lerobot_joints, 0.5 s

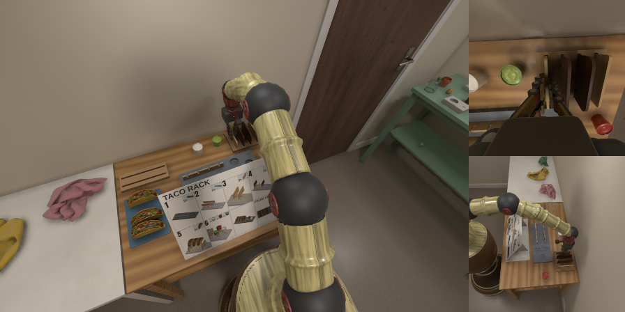R joints 1 47 17 62 0 54 -9, 780 -12 59, 0 0 -100, 13 -99 0, 5. Torso joints 255. Base. Camera 53 172 888, 57 -15 -80, -26 -97 0
{"j1.pos": 1.0, "j2.pos": 47.0, "j3.pos": 17.0, "j4.pos": 61.6, "j5.pos": -0.1, "j6.pos": 53.9, "j7.pos": -8.6, "grip.pos": 4, "t1.pos": 255.0, "forward.pos": 0.0, "left.pos": 0.0, "turn_left.pos": 0.0}

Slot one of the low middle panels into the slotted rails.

{"j1.pos": 1.0, "j2.pos": 45.5, "j3.pos": 16.4, "j4.pos": 62.0, "j5.pos": -0.1, "j6.pos": 55.6, "j7.pos": -8.6, "grip.pos": 0, "t1.pos": 255.0, "forward.pos": 0.0, "left.pos": -0.1, "turn_left.pos": 0.0}
